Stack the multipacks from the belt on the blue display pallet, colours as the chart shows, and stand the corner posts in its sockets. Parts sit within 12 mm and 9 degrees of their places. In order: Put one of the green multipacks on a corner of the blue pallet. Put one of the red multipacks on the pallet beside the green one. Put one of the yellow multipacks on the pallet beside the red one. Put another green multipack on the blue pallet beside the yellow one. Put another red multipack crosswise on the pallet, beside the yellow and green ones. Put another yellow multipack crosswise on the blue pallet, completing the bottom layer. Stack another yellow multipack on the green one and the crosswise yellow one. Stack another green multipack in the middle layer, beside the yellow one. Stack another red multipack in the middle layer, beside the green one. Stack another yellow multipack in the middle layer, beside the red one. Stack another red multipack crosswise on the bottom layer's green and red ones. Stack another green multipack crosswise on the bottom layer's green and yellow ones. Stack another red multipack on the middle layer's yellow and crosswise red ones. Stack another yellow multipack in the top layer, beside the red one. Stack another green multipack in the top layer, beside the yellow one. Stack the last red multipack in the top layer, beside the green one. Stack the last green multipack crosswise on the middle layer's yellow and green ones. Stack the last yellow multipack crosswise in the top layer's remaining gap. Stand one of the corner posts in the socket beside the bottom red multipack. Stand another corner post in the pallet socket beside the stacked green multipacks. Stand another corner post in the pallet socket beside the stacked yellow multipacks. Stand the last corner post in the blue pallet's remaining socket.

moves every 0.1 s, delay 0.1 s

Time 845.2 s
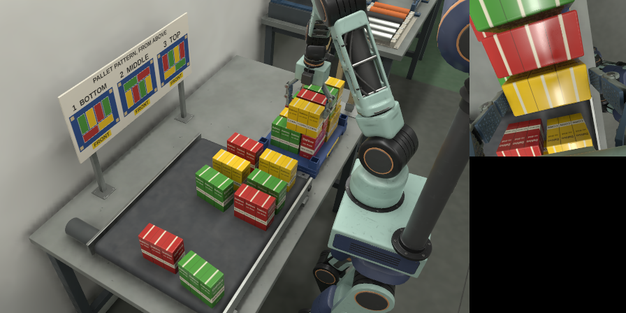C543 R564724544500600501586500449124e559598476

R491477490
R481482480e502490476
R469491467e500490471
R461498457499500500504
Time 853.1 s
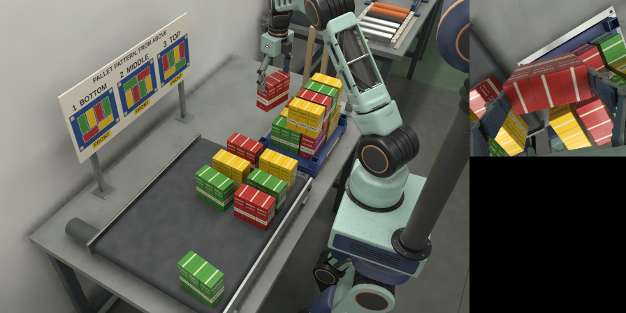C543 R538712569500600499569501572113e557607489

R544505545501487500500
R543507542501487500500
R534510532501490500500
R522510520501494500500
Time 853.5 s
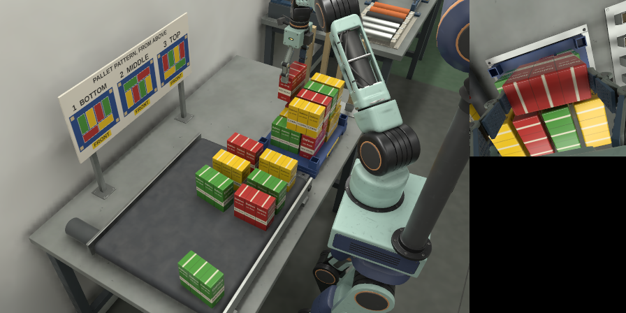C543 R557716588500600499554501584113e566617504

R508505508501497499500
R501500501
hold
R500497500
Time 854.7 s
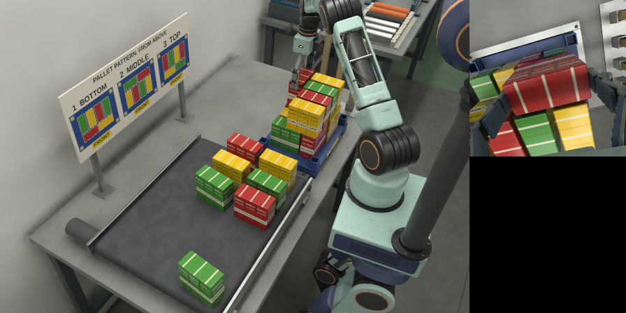C543 R564724590500600500551500586113e569621509

hold
hold
hold
R500499499
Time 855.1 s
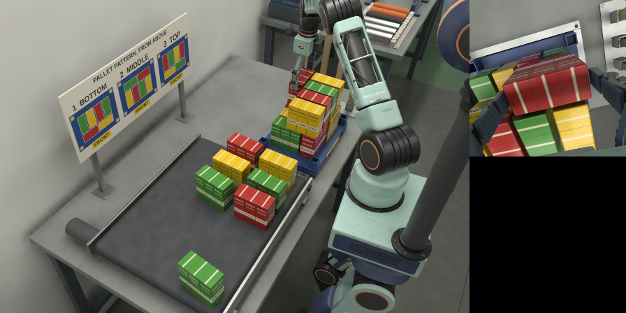C543 R564724590500600500551500586124e569621509

R500489500
R500477499
R498469497500499500500
R493468492500497500504
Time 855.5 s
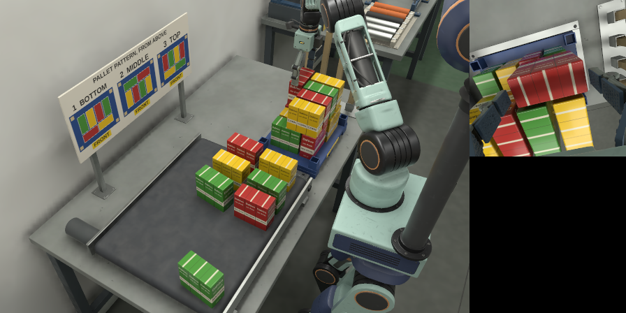C543 R564718589500600500551500586124e570619507

R482479478500494500500e492480479
R471491463500491500500e487475470
R465499453500489500500
R465501450499488500500
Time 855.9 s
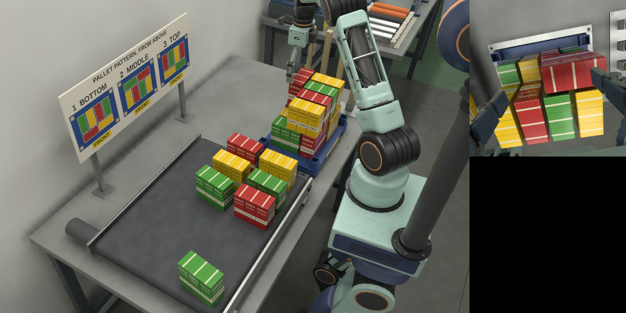C543 R555710578500600500541500591128e567610498

R465503448499488500500
R465504447499488500500
R466505446499488500500
R467505447499488500500
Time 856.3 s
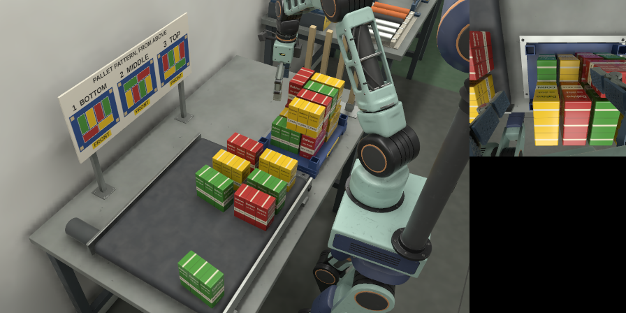C543 R540712555500600500524500597128e565600483

R469506447499488500500
R469506445499488500500
R471506446499488500500
R472506446499488500500
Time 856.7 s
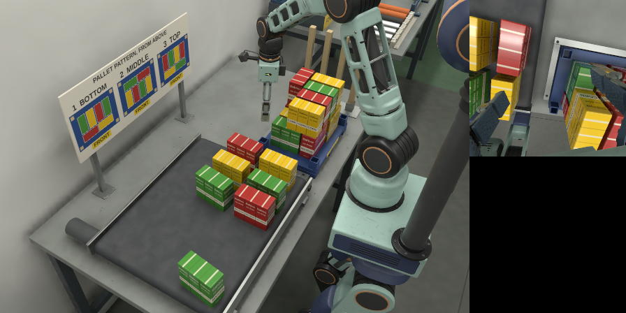C543 R527714531500600500506500600128e564594471

R471507444499488500500
R472506444500488500500
R474507444499488500500
R475507444499488500500
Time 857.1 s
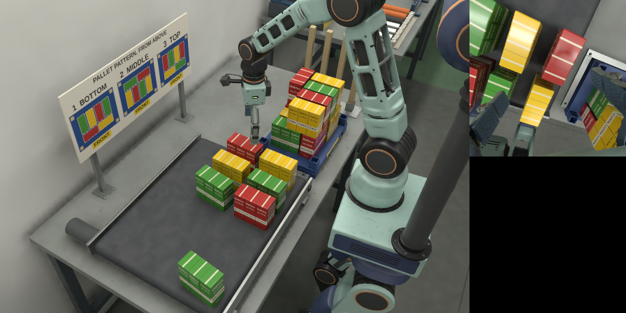C543 R515717506500600501487499599128e564591461

R476507444499488500500
R476507443499488500500
R477507442499488500500
R478507442499488500500
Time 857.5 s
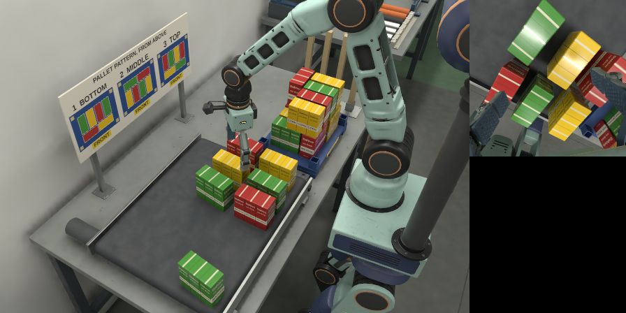C543 R504720481501600500469500595128e562590454

R480507442499488500500
R481507442499489501500
R481508441499489501500
R482508442500488500500e485506480
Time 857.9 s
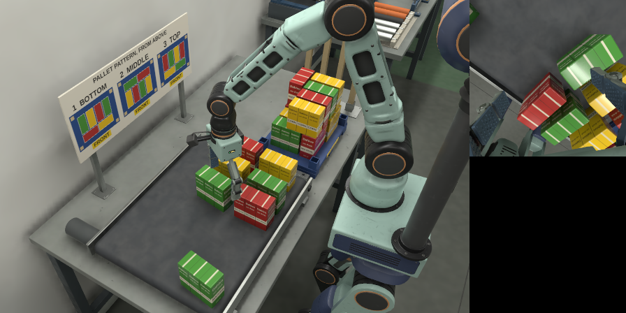C543 R496723455500600500453500588128e558591447

R483508441500488500500
R484508439499488500500
R485508441499488501500
R486508441499488501500
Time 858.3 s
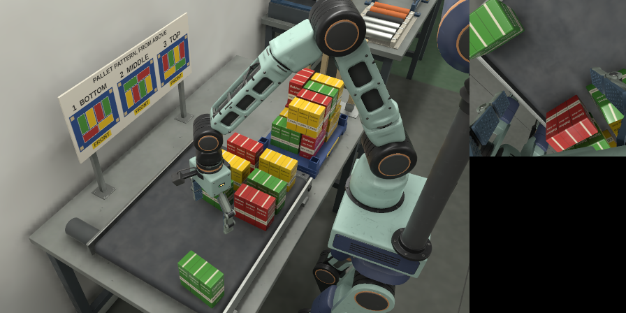C543 R489727429501600500437500578128e551594439

R487509440499488500500
R488510442499488500500
R492510455500491501500
R496508470499494501500
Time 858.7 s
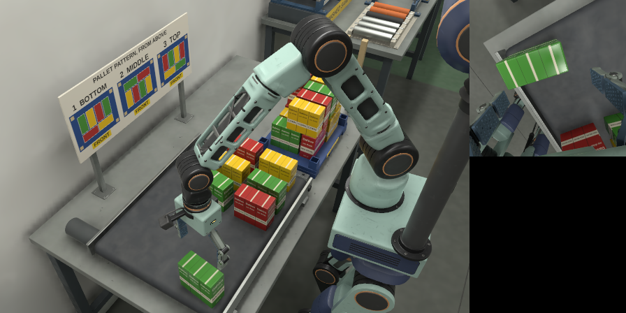C543 R484731404501600500424500566128e543600429

R498504485
R499501496499499500500
hold
hold
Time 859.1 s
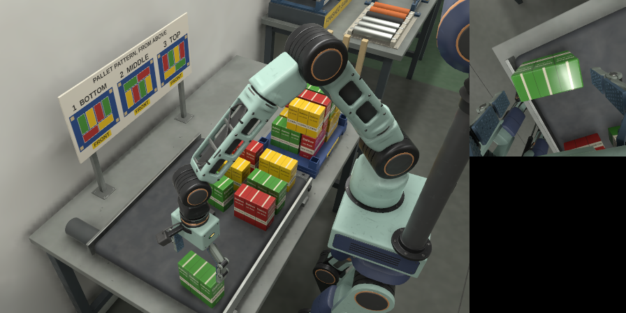C543 R483733398501600500422501562128e540602426

R500509501
R500517501501500500500
R500518500
R500513499
